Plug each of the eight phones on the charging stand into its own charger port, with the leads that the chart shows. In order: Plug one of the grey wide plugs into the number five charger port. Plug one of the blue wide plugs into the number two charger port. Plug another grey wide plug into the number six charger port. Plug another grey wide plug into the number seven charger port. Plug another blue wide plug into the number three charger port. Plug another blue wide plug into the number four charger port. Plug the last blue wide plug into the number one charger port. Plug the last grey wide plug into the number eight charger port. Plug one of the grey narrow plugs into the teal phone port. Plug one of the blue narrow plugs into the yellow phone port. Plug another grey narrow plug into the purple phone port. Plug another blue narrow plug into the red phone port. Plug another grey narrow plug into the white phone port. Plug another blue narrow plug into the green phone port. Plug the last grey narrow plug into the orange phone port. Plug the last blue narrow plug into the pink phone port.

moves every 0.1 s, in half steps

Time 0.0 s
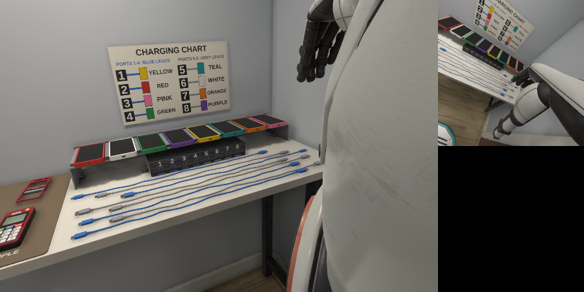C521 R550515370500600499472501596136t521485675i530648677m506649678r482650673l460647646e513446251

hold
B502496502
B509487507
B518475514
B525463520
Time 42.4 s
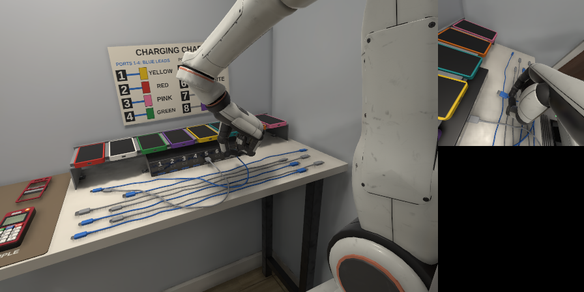C521 R506575419484597520597511523000t521559655i526576657m509564589r485561580l469559572e542474316

R414504444498490502500
R414504444497492503500
R412504443497492503500
R411506447495490503500
R408510455495490503500
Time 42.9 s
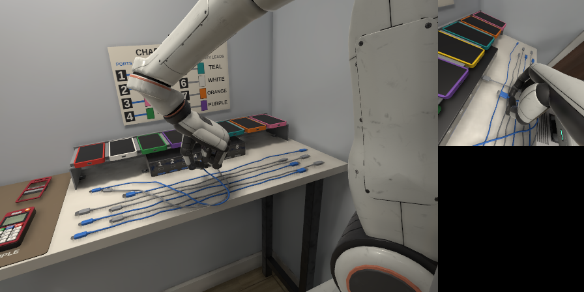C521 R480577403482597517594511532000t521559655i526576657m509563589r486561580l469559572e537474316

R415518479498492502500
R433524516
R452524540497498503500
R469518546
R483510537
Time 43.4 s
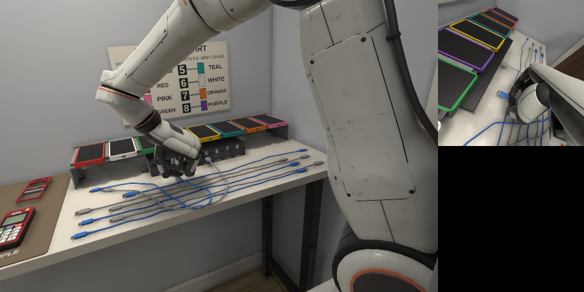C521 R463582405482597515593512536000t521559655i526576657m509563589r486561580l469559572e524478324

R492502527
R496498516
Rt505516492i503485491m500501499r500500499
R502498502t505511494i502489494m500501498r500501498l500501499
R502498500502500500500t504509495i501491495m500501499
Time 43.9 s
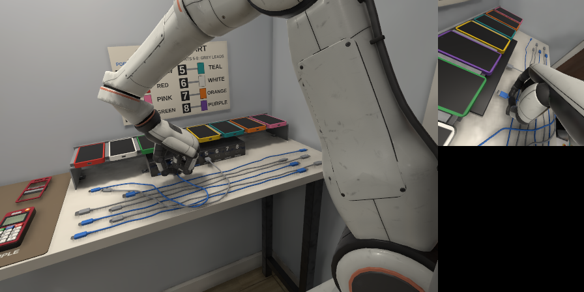C521 R461583410481597514592513536000t521559655i526576657m509564588r486561579l468560572e522480327

hold
Ri502491495m500500501r499500500
hold
hold
R504498501
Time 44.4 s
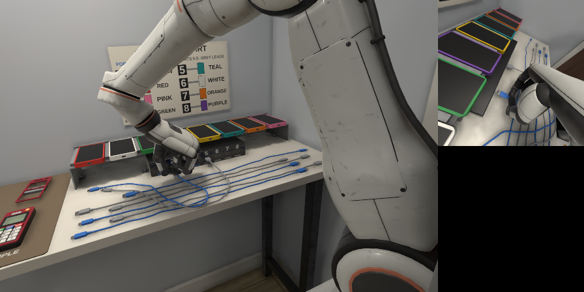C521 R461583410481597515592512536000t522559655i527576657m509565588r485562578l468560571e522480326

hold
Rr500500501l501499501
R502498498
hold
hold
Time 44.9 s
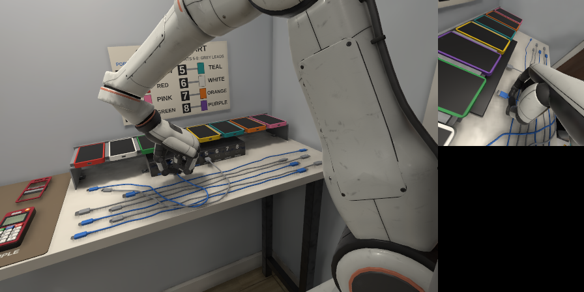C521 R461583410481597515592512536000t522559655i527576657m509565588r485561579l468559572e522479326

hold
hold
hold
hold
hold
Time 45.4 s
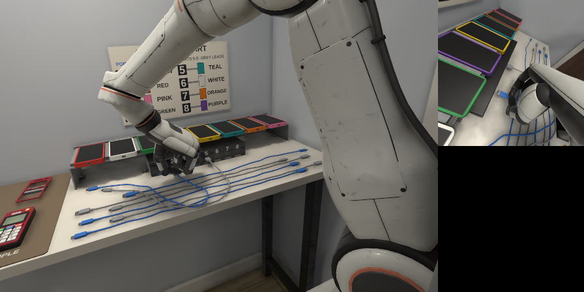C521 R461583410481597515592512536000t522559655i527576657m509565588r485561579l468559572e522479326

R500498502497500497500
R497498505493500494500
R496498507
R498498508
R501498506
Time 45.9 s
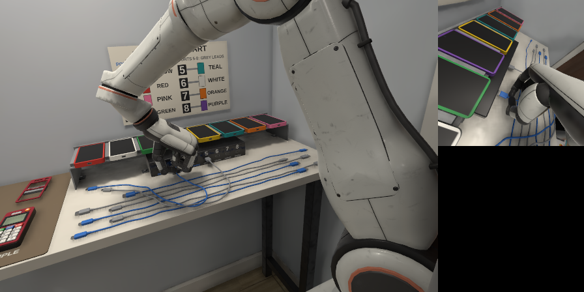C521 R460583411484598512593511536000t521559655i527576657m509565588r485561579l468559572e519481329

R501498504
R499498506
R499498506t505511494i502489494
Rt505513493i502487492
R499496504t505515492i503485491
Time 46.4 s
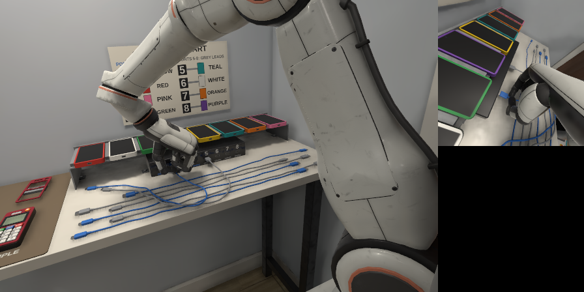C521 R460583412484598512593511536000t521559655i526576657m509565588r485561579l468559572e519481329

Rt506517491i504484490
Rt506519490i504482489
Rt506520489i504481488
hold
hold
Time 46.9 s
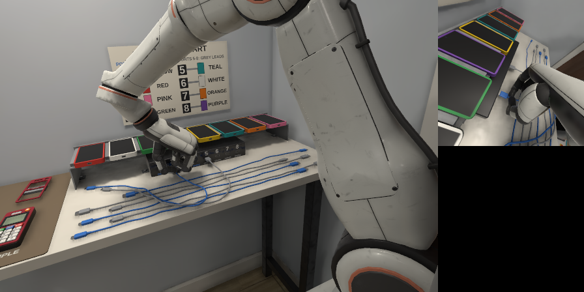C521 R460583412484598512593511535000t521560655i527577658m509565588r485561579l468559572e519481329

hold
hold
hold
hold
R499494504
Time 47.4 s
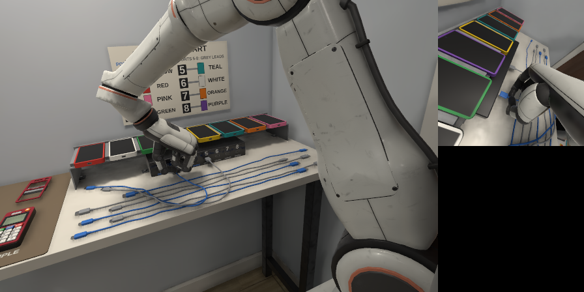C521 R460583412484598512593511535000t521560655i527577658m509565588r485561579l468559572e519481329

hold
R498494508499500506500
R498494510498500508500
R496494509502500498500
R493494511507498487500
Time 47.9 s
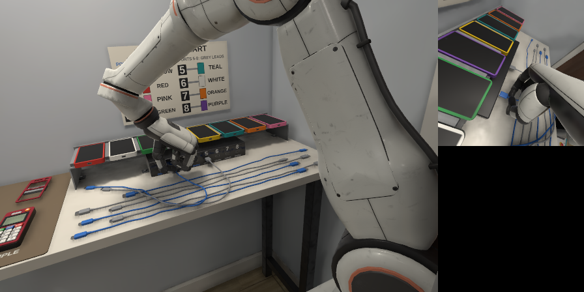C521 R460582412484598512593511535000t521560655i526577658m509565588r485561579l468559572e519481329

R493496511503498495500
R495498513498500508500
R497496512
R496496509500498500500
hold
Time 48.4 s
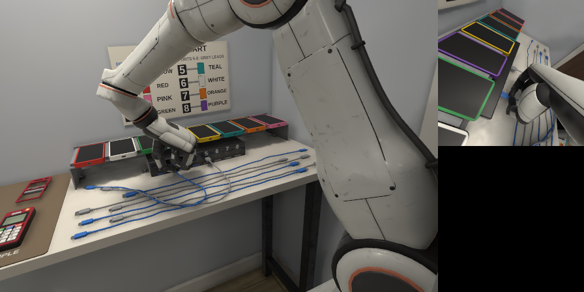C521 R459583413484598511593512535000t521560655i526577658m509565588r485561579l468559572e518482330

hold
hold
R499498504t506517489i504482488m500499502r500499501l501499501
R502498498t505506494i502492493m500498507r500500504l501499502
R503498497t504493498i500504498m500497512r501495508l501499506
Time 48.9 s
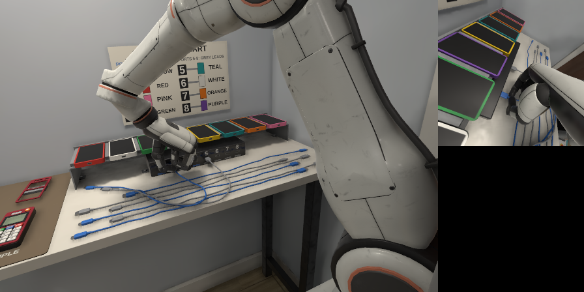C521 R459583413483598512593512535000t521559654i527577656m509562593r485561582l469558574e518482330

R503496497t503489500i499508500m499499514r500498507l501498507
R503484495t502488502i498509501
R506470491t500494501i499505501m500500503r500500503
R512450482i500501500m500500501r500500503l500500502
R523438472500504500500m500500501r500500503l500500502
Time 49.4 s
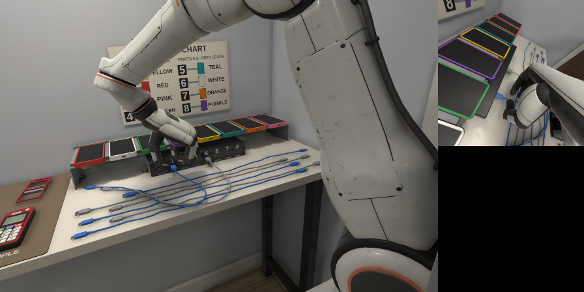C521 R461575411483598512593512535004t524548654i525585657m509562605r486558590l469557581e521480328

R547444474502514498500r500500503l500500502
R569460483502528498500l501500502
R581478494502536498500r500499502
R584492500502538498500l501499501
R583500504502538498500l501499501
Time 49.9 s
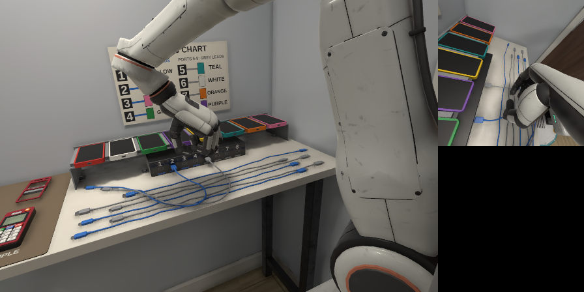C521 R480567408487597519599511509004t524548654i526585657m509562605r486557594l470556584e531476322

R581502506501538496500
R581500506501538496500l500500501
R583502504503538497500
R583500504503538497500
R581500506501538494500
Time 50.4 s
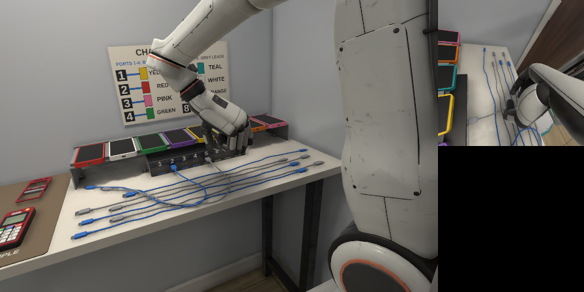C521 R501567410496597524596510475004t524548654i526585657m509562605r486557594l470556585e536475322

R583500506501540494500
R583502506503540495500
R580500508503538497500
R580500508501538496500
R582500508501538494500
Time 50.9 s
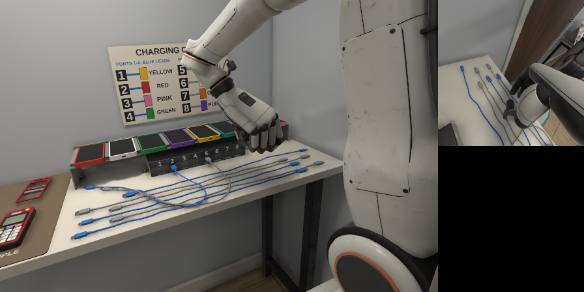C521 R524567411508596526582508443004t524548654i526585657m509562605r486557594l470556585e539475324

R583502506501538494500
R580504508501538494500
R582508510501538494500
R584516517501538494500
R586526519499536496500
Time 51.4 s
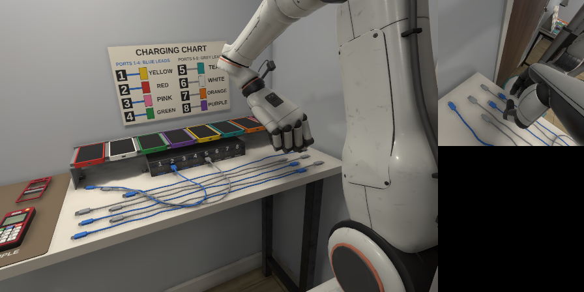C521 R547570414520596522557506418004t524548654i526585657m509562605r486557594l470556585e541476330

R579538522499532496500
R572544524501528496500
R553538520501520496500
R534528514501512496500
R517514506
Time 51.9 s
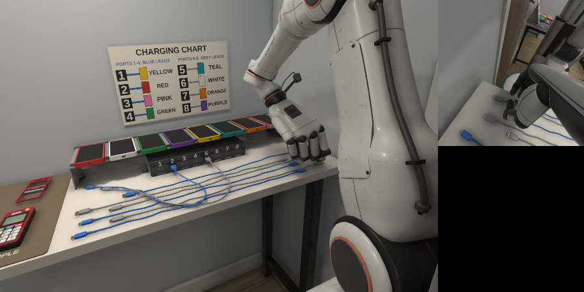C521 R562580419527595516540504408004t524548654i526585657m509562605r486557594l470556585e543481342

hold
hold
R498498500502500500500
hold
hold
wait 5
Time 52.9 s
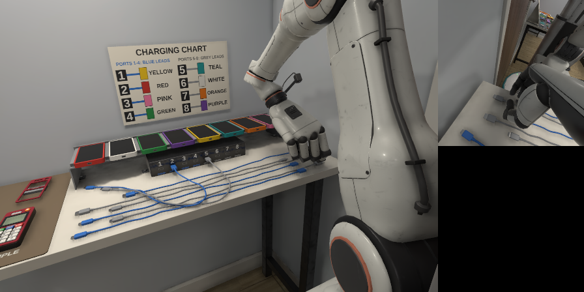C521 R562580419527595517540505408004t524548654i526585657m509562605r486557594l470556585e543481342

R505522503
R511544507
R511544507
R507526504
R504510501
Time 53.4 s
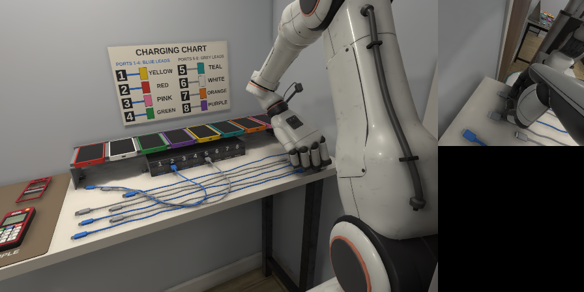C521 R564587421527595517540505408003t524548654i526584656m509562605r486557594l470556585e543482346

Rt500503500i500498501
Rt500504500i500497501
Rt500504500
R502506500t500503500i500497501
Rt500503501i500497502
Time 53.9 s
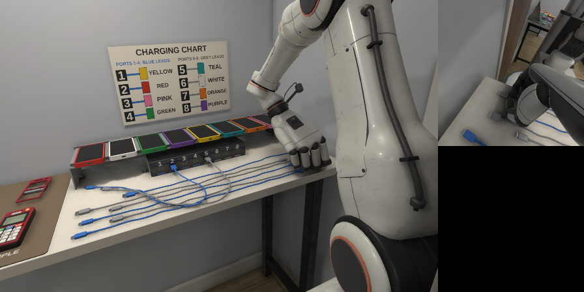C521 R564588421527595517540505408000t525553654i526581655m509562605r486557594l470556585e543482346

hold
Rt500503500i500497501
Rt499503500i500496501
Ri500496501
Rt499503501i500497501
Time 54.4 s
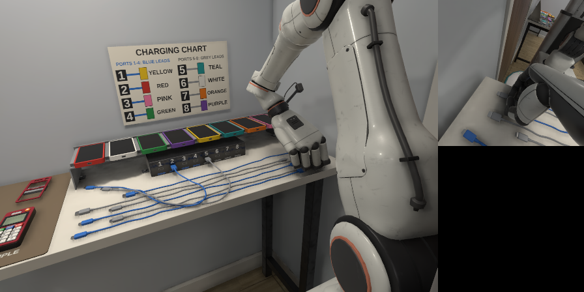C521 R564587421527595517540505408000t525556654i527576656m509562605r486557594l470556585e543482346

Rt500499500i500501500
Rt500503498i500497498m500500498r500500499l501500499
Rm500500497r500501497l501500497
R502498498t500503499m500500496
R500492498r500501497l500500498
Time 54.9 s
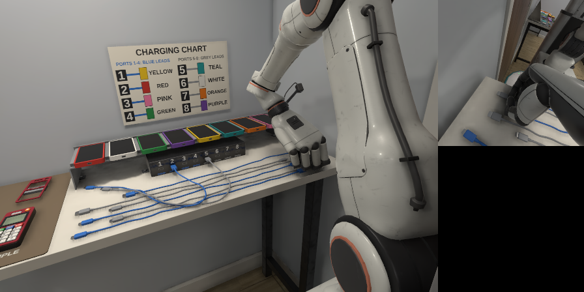C521 R564587421526595517540505408000t525556654i527575656m509562602r486557591l470556582e543482346

R500484500t500504499i500496499m500500498l500501498
R500476500t500503499i500497499m500500498r500500498
R500472498t501504498m500500497r500500497l500501498
R500472498i501496498m500500496r500501497l500500497
R500482498t501505498i501495498m500500496r500501497l500500497
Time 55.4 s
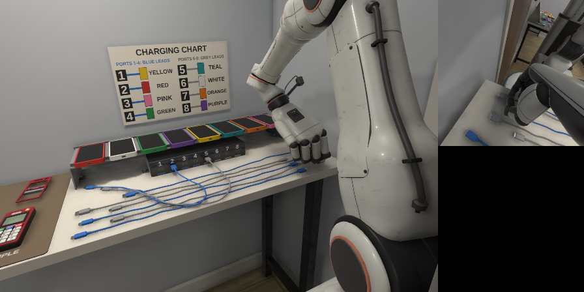C521 R564582421526595517540505408000t525556654i526575656m509562598r486558587l469557579e543481344

Rt501506497i501495497m500501496r500501497l501501497
Rt501507497i501494497m500501497r499501497
Rm500501497r499501497l500501498
R500496500500498500500t501508496i501493496m500500497r500501497l500501498
R490486508500486500500t501509496i502492496m500500497r500501497l500501498
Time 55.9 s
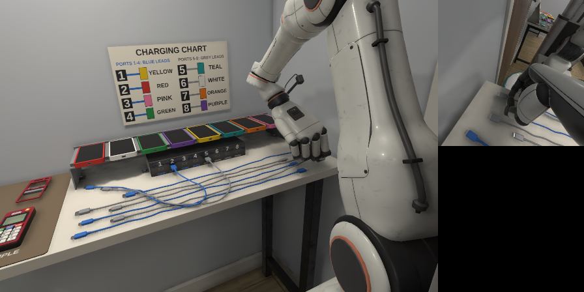C521 R564581421526595517540505409000t525557655i526575656m509563593r486560583l469558575e543481344

R480474516502472502500r500501497l500501498
R475468521503464505500m500501498
R474468523503462505500t501511494i501490494
R474470523501464504500i501489494
R472470523501462504500t501512494m500500501
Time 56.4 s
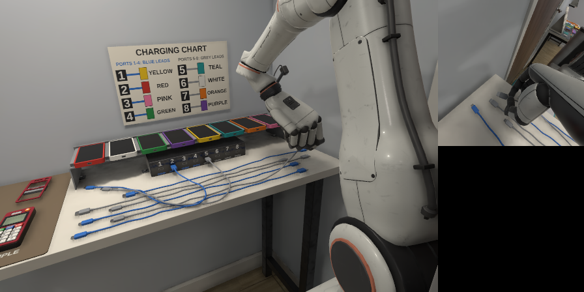C521 R557574427516596524566508426000t525557655i526575657m509564590r486560580l469559573e542479337

R471470520503462505500t501510495i502490495m499500500r500501499
R470472516503462505500t501511494i502489494m500500499
R467476511501462504500t502513493i503487493l501500499
R465478509501462504500t502515492i503486492
R462480504501462504500i502486491m500500501l501500500
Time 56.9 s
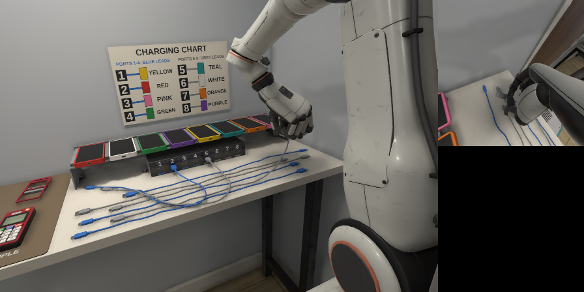C521 R547567432502596529588511454000t524557655i529575658m509564589r486561579l469559572e542476329

R461484499499462504500t502516491i500485490r499500501
R458488497499462506500t504514492i503486491r499500500
R457490490501462506500t504515492i503485491
R453494483501462506500t503517490i502483489m500500499
R448498478499462504500t503518490
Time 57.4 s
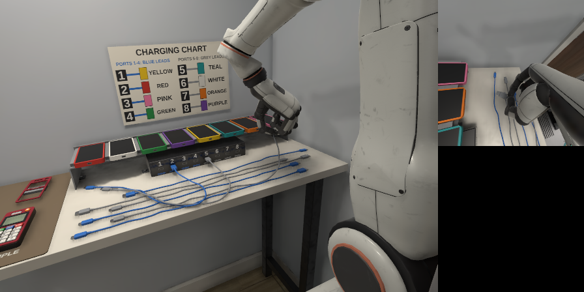C521 R536564431490596526598515485000t524557655i529575658m509564590r485561580l469559573e544474319

R444502475497462503500t503519490i502482488
R443506473497462505500t504519489
R439510472497464505500t504520489i503481487
R435516471497464505500
R427532471497466505500
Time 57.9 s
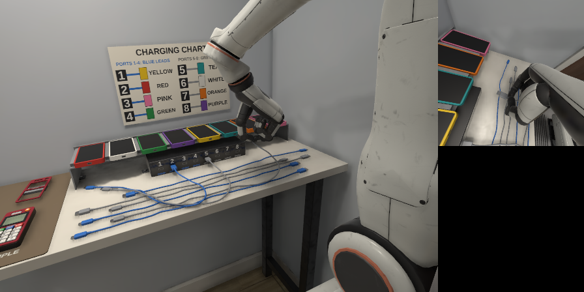C521 R517567423478596517596518523000t523558655i527575658m509564589r485561580l469559573e546473311

R422548474499472504500
R426560483500484502500
R435562498
R454546514
R470526526
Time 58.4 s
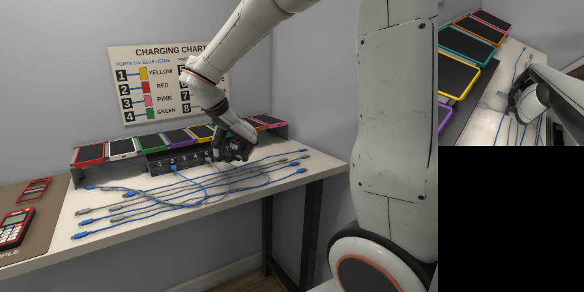C521 R499581421475596512592519535000t523558655i527575658m509564589r485561580l469559573e541474318

R484510527
R491504521
R497500512
Rt504516491i503484490r500501499l500500499
Rt503512494i502488493m500501498r500502498
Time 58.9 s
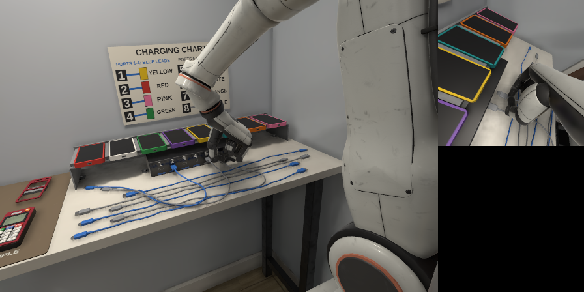C521 R496583426474596512592520535000t522558655i526575658m509564589r485561580l469559572e538475323

Rt503510495i502490494m500500499r500501498
Rr500500499
R497498503504496493500m500500501
R494496507505494487500
R492496506505496489500i502489493m500500501r500500501
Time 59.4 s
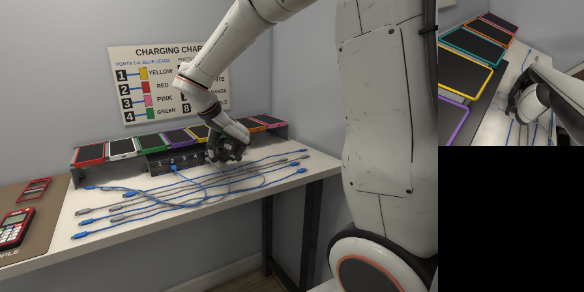C521 R495583426479597513592515537000t522558655i526575658m509564588r486561578l468559571e536476324

R497498505i502490494
R499500504
R499500504
R499498506i502489493
R498496510t504513493i503487492
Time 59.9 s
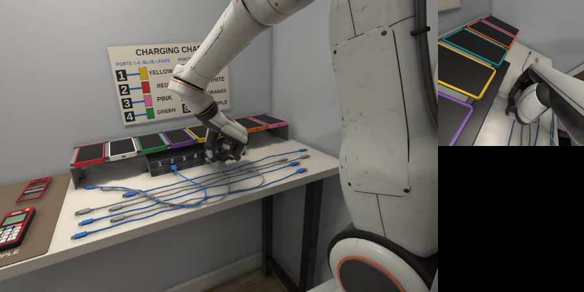C521 R495583427481597514592513538000t522558655i526575658m509564589r486561579l468559572e535476325

Rt504514492i503485491l501500501
Rt505516491i503483489
Rt504518490i502482488
Rt505520488i503480486
hold
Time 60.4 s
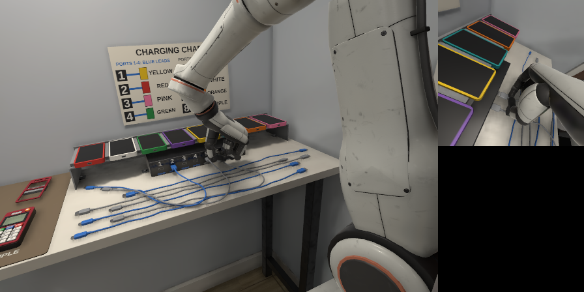C521 R495583428481597514592513538000t521558655i526575658m509564589r486561580l469559572e535476325

R500498500
R503500495
R505502495498500502500
R506504499t505516491i503484489r500500499l500500499
R503502503t505512494i503488493m500500498r499501498l500501499
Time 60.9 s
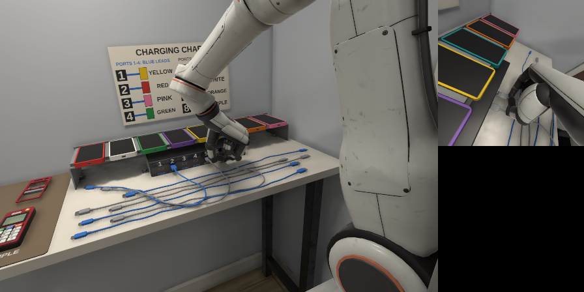C521 R495583427480597514592513538000t522558655i527575658m509564589r486561579l469559572e536476325

Rt504510495i502490494m500500499
R500500502l501500500
R499498504m500500501r500499500
R497498505t503511494i500489493l501499501
R496498507t504513493i501487491r500500501
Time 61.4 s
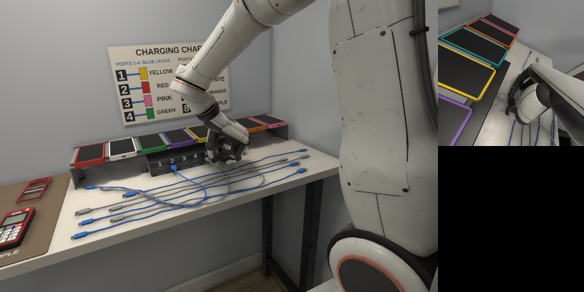C521 R495583428480597514592514538000t522558655i527575658m509564588r485561579l468560571e535476325

R496498507t504514492i502485490
Rt505516491i504483489
Rt505518490i503481488
R497496505t505520489i503479486
hold
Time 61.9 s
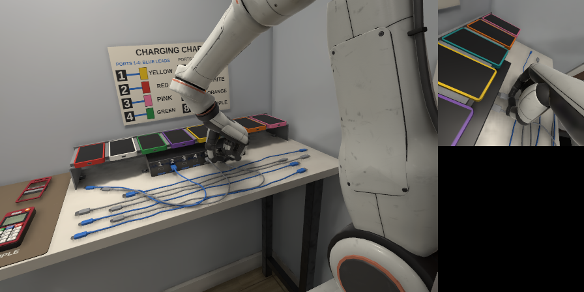C521 R495583428480597514592514538000t521558655i526576658m509564588r485562580l468559572e535476326

hold
R500496500
R501494496
R501490496504500491500
R498488498508500481500
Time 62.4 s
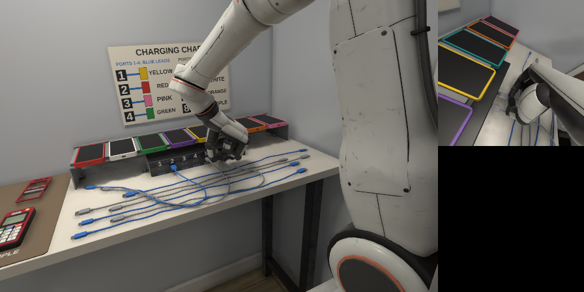C521 R495582428482597515592511538000t522558655i527575658m509564588r485562580l468559572e535476325

R496490499507500485500t505518490i504481488r500500499
R498494502t505520488i504480486
R499496504t506520488
R499498506
R498498510
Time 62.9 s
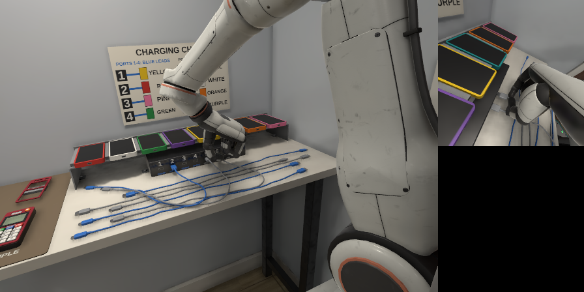C521 R495581428489598518592503538000t522558655i526575658m509564588r485561579l468559572e533476326

R497498512
hold
R496498509
hold
hold
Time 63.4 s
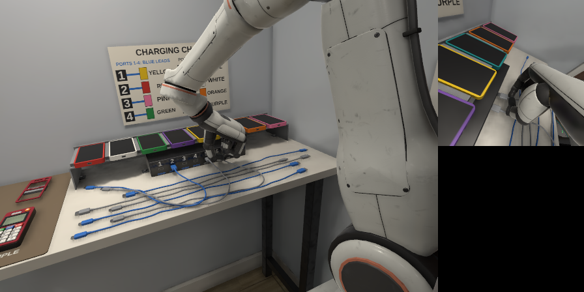C521 R495582428489598518592503538000t521558655i526575658m509564588r485561579l468559572e533477326

R497498503
R500498500
R503500495
R506500493
R506500493t506518489i504481487
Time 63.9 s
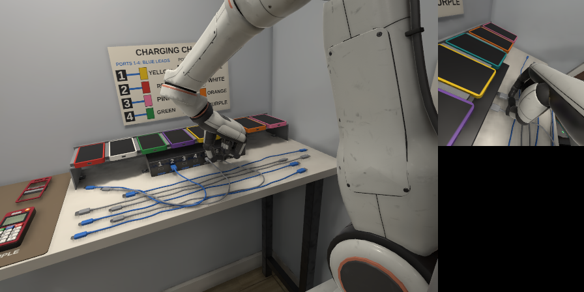C521 R495582427489598518592503539000t522558655i527575658m509564588r485561579l468559572e534476325

Rt505517491i503483489
Rt504512493i502487492m500500499r500501499l500501499
Rt504510495i502489494
Rl501500500
Rm500500501
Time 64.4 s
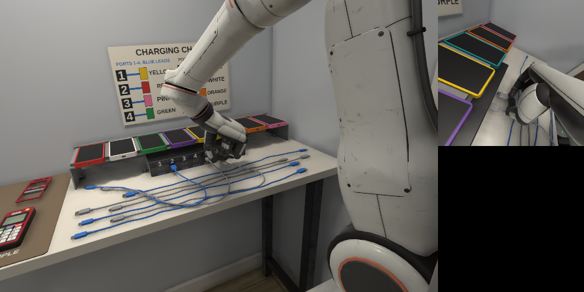C521 R496582427489598518592503538000t522558655i527575658m509564588r486562578l468560571e534476325

R500500498502502492500
R497502497506504481500
R494502499509504479500t504511494i502489493r500499500
Rt504513493i502487492
hold
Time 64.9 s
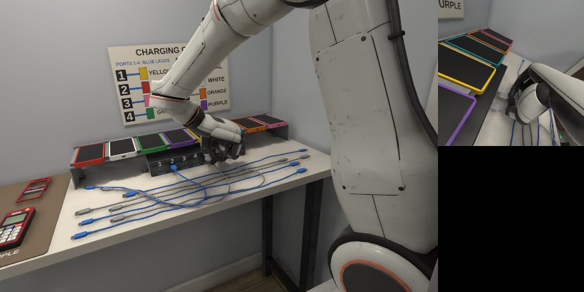C521 R495582427500597522593491536000t522558655i527575658m509564589r486561579l469560571e530478328

Rt504511494i502489493
hold
hold
R500500502
R499500504
R499500504
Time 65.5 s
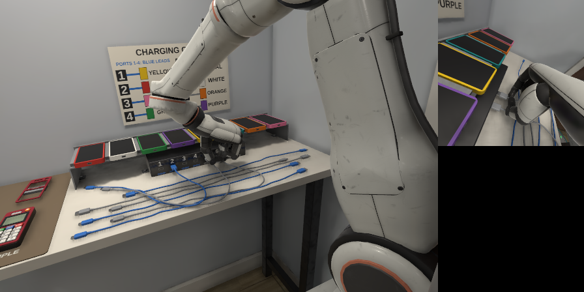C521 R495582427500597522593491536000t522558656i526575658m509564589r486561579l469560572e529478328

R499498504
R499498506
R499498506t504512493i503488492
Rt504514492i503486491
Rt504516491i503484489
